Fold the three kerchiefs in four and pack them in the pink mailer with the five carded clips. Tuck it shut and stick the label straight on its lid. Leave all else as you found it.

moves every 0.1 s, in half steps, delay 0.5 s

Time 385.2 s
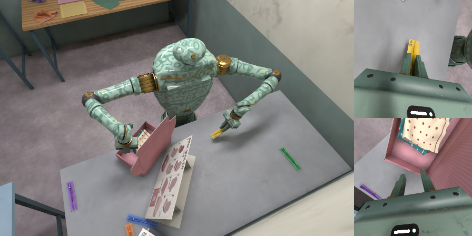C556 R439766369500600500600500508039e390717421 L578785417458589483462500593012e650727480

L519526506
L512526505
L508526503
L508526503
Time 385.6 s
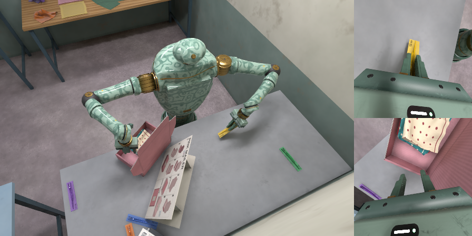C556 R439766370500600500600500508039e390717421 L589789421458589483462500593012e651728490

L508526503
L508526503
L508524503
L508522503
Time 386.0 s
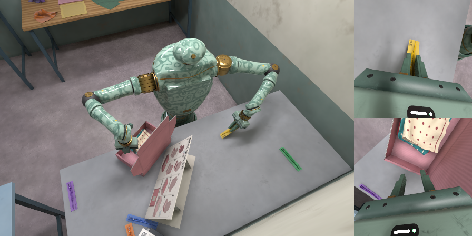C556 R439766369500600500600500508039e390717421 L592795422458589483462500593013e651730492

L506520503
L506520503
L505518502
L503516501
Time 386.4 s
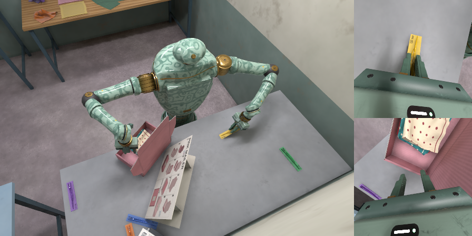C556 R439766369500600500600500508039e390717421 L594800423458589483462500593013e651731493

L503514501
hold
hold
L500500500
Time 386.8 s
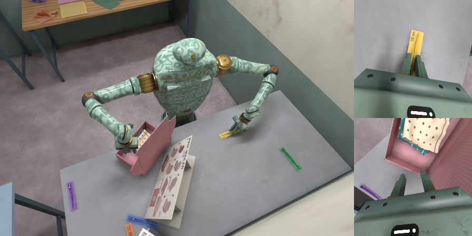C556 R439766369500600500600500508039e390717421 L595804423458589483462500593013e651733493

hold
L500500500500500500512
hold
hold
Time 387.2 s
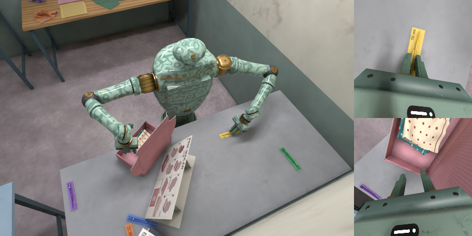C556 R439766369500600500600500508039e390717421 L596806423458589483462500593012e651733493

hold
L500498500500500500505
L503494501
L505486502
L509470504
L512458505500500500504
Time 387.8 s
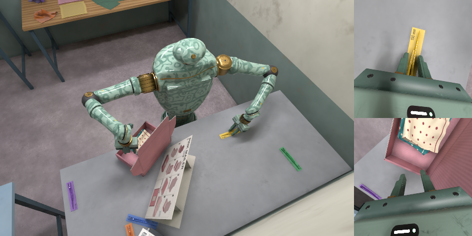C556 R439766369500600500600500508039e390717421 L596806423458589483462500593024e651733493

L509450504502498504500
L503448501504494507500
L498444496508490512500e502478504
L496440493510486515504
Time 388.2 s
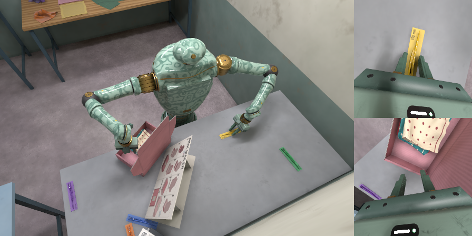C556 R439766369500600500600500508039e390717421 L596804423458589483462500593029e651733493

L494434488511484517500
L492430484512486519503
L490424480512486519500
L488420477512484519500
